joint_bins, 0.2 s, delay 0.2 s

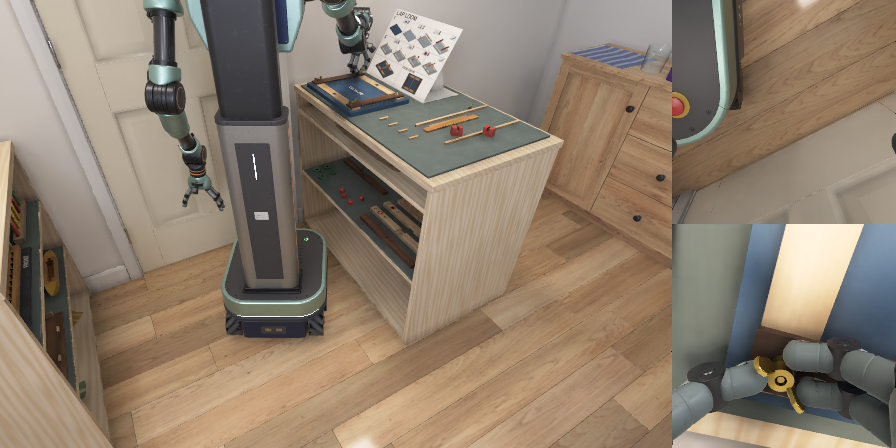R joints 41 13 55 10 -96 -146, 615 -356 844, 1 0 -100, -74 67 -1, 11, tips 0 -17 130, 12 8 131, -12 14 131. L joints -32 4 66 0 -35 -89, 80 286 489, 0 6 -100, 3 100 6, 126, tips 0 75 145, 12 -74 147, -12 -74 147. Torso joints 737. Base. Camera -1280 -248 1480, 78 0 -62, 0 -100 0

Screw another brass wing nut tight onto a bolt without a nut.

129 127 126 127 128 206 0 128 132 127 128 125 126 128 125 126 128 128 128 128 128 128 255 128 128 128 128 128 128 128 128 128 128 128 128 128
